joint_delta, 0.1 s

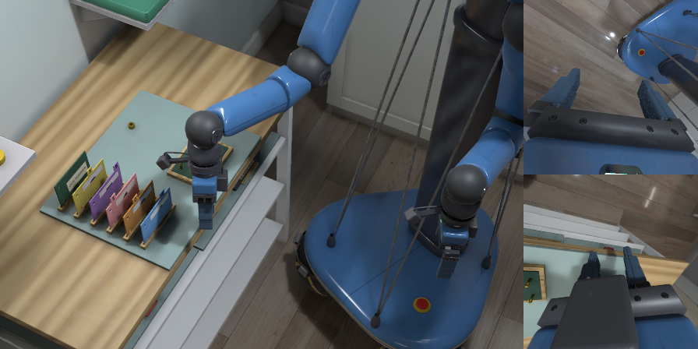R joints -9 22 84 10 -94 -132, 596 -99 90, 17 20 -97, 59 76 26, 41. L joints 21 -23 138 1 -114 116, 267 282 106, 3 -1 -100, -69 -72 -1, 94. Torso joints 673. Base. Camera 1164 850 1607, -38 -50 -78, -80 61 0

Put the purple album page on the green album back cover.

R533505494545535550488 L499500500500500500500 B500500500
